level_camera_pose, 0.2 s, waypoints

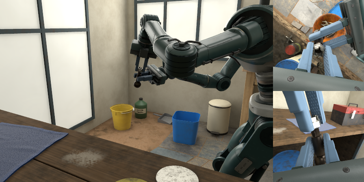R 6 218 988, -85 1 -53, -49 -37 79, 20. L 16 177 976, -17 92 34, 98 20 -4, 21. Camera 382, 0 28 96, 100 1 0
R502555497415501447451463579020 L504544494483592534598520496021

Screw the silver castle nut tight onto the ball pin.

R501554497415501447451462579000 L504544494483593533581532451000
